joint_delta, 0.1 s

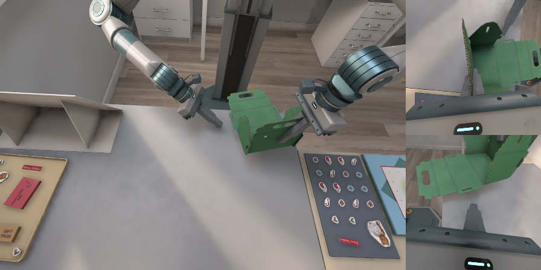R joints 42 42 -69 104 -97 42 -40, 540 -40 33, 10 76 -64, 99 -13 0, 0. L joints 71 41 -77 103 78 -79 -8, 625 157 151, 10 -24 -97, -93 -37 0, 1. Torso joints 769. Base. Camera 947 -45 644, -49 -6 -87, -20 98 4

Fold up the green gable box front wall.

R495456486500427495566500 L481527504516483514544499 B500500500
